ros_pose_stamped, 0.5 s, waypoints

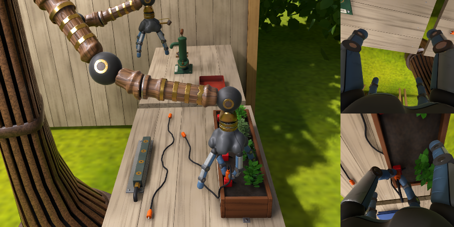R 612 -700 923, -1 -3 -100, 25 -97 3, 10, tips 0 -15 178, 116 0 177, 3 14 176, -116 0 177. L 610 367 1065, 0 0 -100, 57 -82 0, 195, tips 0 110 179, 110 0 179, 0 -110 179, -110 0 179. Base. Camera 162 -1708 1731, 22 86 -46, 96 -28 -6
right_pose: {position: {x: 0.6120, y: -0.7001, z: 0.9235}, orientation: {x: 0.992, y: 0.128, z: -0.009, w: 0.014}}
right_gripper: {position: 0.0097}
right_thumb: {thumb_x: 0.0000, thumb_y: -0.0154, thumb_z: 0.1778}
right_index: {index_x: 0.1158, index_y: 0.0000, index_z: 0.1773}
right_middle: {middle_x: 0.0033, middle_y: 0.0139, middle_z: 0.1764}
right_ring: {ring_x: -0.1159, ring_y: 0.0000, ring_z: 0.1765}
left_pose: {position: {x: 0.6100, y: 0.3675, z: 1.0647}, orientation: {x: -0.954, y: -0.301, z: 0.001, w: 0.000}}
left_gripper: {position: 0.1954}
left_thumb: {thumb_x: 0.0000, thumb_y: 0.1098, thumb_z: 0.1788}
left_index: {index_x: 0.1098, index_y: 0.0000, index_z: 0.1788}
left_middle: {middle_x: 0.0000, middle_y: -0.1098, middle_z: 0.1788}
left_ring: {ring_x: -0.1098, ring_y: 0.0000, ring_z: 0.1788}
base: {forward: 0.0000, left: 0.0000, turn_left: 0.000}

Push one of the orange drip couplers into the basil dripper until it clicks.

right_pose: {position: {x: 0.6133, y: -0.7012, z: 0.9269}, orientation: {x: 0.992, y: 0.128, z: -0.010, w: 0.014}}
right_gripper: {position: 0.0000}
right_thumb: {thumb_x: 0.0000, thumb_y: 0.0217, thumb_z: 0.1486}
right_index: {index_x: 0.1157, index_y: 0.0000, index_z: 0.1773}
right_middle: {middle_x: -0.0004, middle_y: -0.0340, middle_z: 0.1320}
right_ring: {ring_x: -0.1169, ring_y: 0.0000, ring_z: 0.1761}
left_pose: {position: {x: 0.6101, y: 0.3663, z: 1.0656}, orientation: {x: -0.954, y: -0.301, z: 0.001, w: 0.001}}
